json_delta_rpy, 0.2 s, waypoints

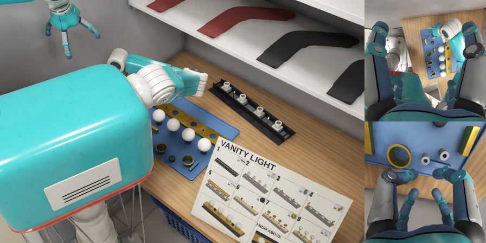R 365 -302 73, -1 1 -100, 18 98 0, 36, tips 0 -24 123, 25 0 123, 0 25 123, -25 0 123. L 273 -140 510, 32 -19 -93, 78 -50 37, 126, tips 0 73 123, 73 0 123, 0 -73 123, -73 0 123. Base. Camera -698 70 1157, 58 -36 -73, -51 -86 2

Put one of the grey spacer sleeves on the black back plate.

{"right": {"position": {"x": -5.2, "y": -3.5, "z": -4.8}, "rotation": {"roll": 0.0, "pitch": 0.0, "yaw": 0.4}, "grip": 0.21, "thumb": {"thumb_x": 0.0, "thumb_y": 3.9, "thumb_z": 0.0}, "index": {"index_x": -4.0, "index_y": 0.0, "index_z": 0.0}, "middle": {"middle_x": 0.0, "middle_y": -5.0, "middle_z": 0.0}, "ring": {"ring_x": 5.0, "ring_y": 0.0, "ring_z": 0.0}}, "left": {"position": {"x": -0.2, "y": -0.1, "z": 0.1}, "rotation": {"roll": 0.0, "pitch": 0.1, "yaw": 0.0}}}
